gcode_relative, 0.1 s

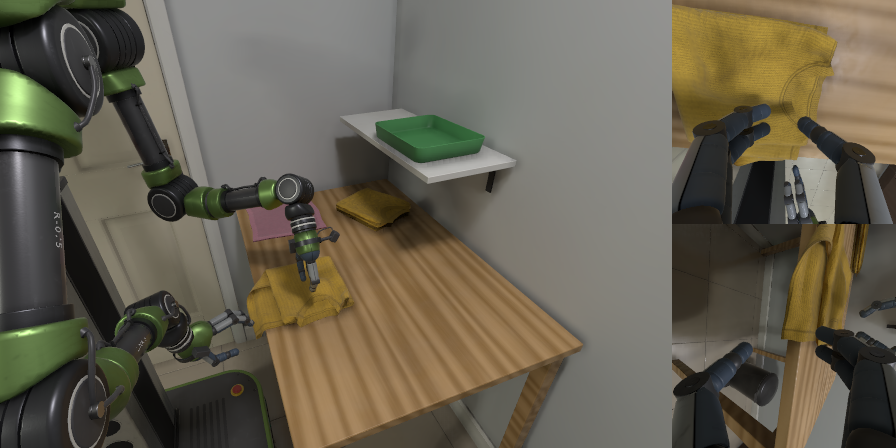R 224 -114 788, 77 33 -54, 50 21 84, 70, tips 0 -44 145, 12 42 147, -12 43 147. L 419 -67 864, 0 1 -100, 1 -100 -1, 29, tips 0 24 145, 12 -23 146, -12 -22 147. Base. Camera 269 -746 1457, 27 81 -52, 94 -33 -3

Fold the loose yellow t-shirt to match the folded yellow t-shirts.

T1 G91 G1 X0.0 Y0.0 Z0.0 A0.0 B0.0 C0.0 S69.9
T2 G91 G1 X-4.9 Y-5.3 Z-0.6 A0.0 B0.0 C0.0 S30.2
